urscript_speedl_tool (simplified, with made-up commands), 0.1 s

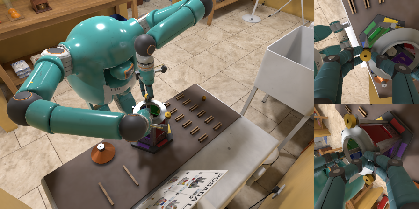R -34 597 463, 12 73 67, -12 68 -72, 0, tips 0 -5 145, 12 3 146, -12 4 145. L -38 595 595, 0 100 0, 33 0 -94, 13, tips 0 16 145, 12 -14 147, -12 -14 147. Base. Camera 777, 0 74 67, 100 0 0

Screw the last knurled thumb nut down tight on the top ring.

right: speedl(in_tool([0.000, 0.000, 0.000, 0.00, 0.00, 0.00]), a=5)
right: rq_move(255)
right: set_thumb([0.000, 0.000, 0.000])
right: set_index([0.000, 0.000, 0.000])
right: set_middle([0.000, 0.000, 0.000])
left: speedl(in_tool([-0.005, 0.001, 0.001, 0.01, -0.03, 2.16]), a=5)
left: rq_move(255)
left: set_thumb([0.000, 0.000, 0.000])
left: set_index([0.000, 0.000, 0.000])
left: set_middle([0.000, 0.000, 0.000])
set_base([0.000, 0.000, 0.00])
